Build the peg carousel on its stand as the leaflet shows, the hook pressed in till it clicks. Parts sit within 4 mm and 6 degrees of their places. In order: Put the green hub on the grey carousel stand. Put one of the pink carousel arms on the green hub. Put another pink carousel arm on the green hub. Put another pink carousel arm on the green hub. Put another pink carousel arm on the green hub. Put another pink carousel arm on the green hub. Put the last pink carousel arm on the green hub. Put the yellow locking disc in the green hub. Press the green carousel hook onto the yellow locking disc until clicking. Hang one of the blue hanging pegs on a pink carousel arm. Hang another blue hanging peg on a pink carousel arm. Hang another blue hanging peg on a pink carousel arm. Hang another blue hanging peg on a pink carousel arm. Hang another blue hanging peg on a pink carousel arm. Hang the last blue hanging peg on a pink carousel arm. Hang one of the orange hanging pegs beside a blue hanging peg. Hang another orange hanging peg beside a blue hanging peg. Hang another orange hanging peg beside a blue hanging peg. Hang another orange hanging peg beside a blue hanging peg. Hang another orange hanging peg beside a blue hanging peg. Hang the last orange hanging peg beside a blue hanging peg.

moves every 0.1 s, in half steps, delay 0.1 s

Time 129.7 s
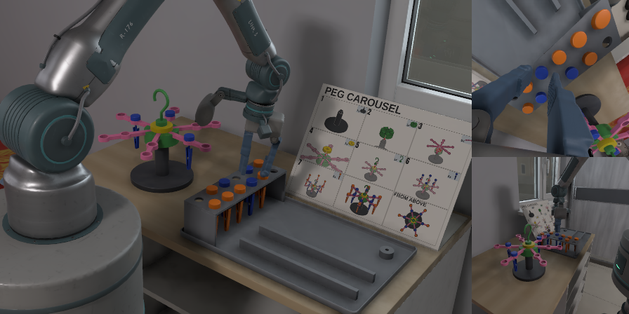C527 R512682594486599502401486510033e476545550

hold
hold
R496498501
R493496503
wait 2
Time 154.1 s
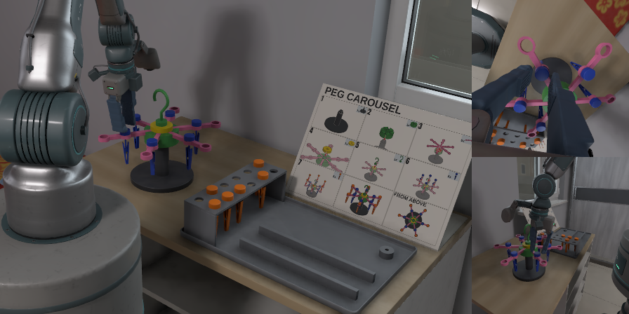C527 R437669637505599515536485592033e428536562

R556474449500522500500
R580490429500532500500
R595500413498540500500
R600508404498544500500
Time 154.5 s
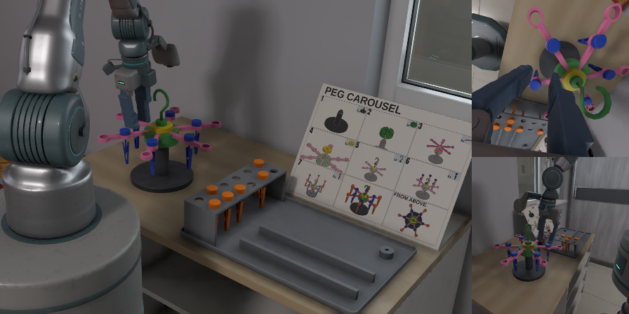C527 R452666624508599513555485582033e434530554

R600512404498544500500
R600516404498544500500
R600522404498544500500
R600526406498546498500
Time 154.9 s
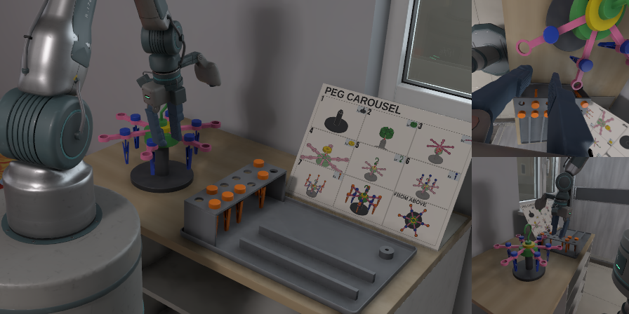C527 R474670604510599510579486560033e444529547

R598532408498544498500
R591536412498542498500
R573540430498532500500
R546540455498518500500
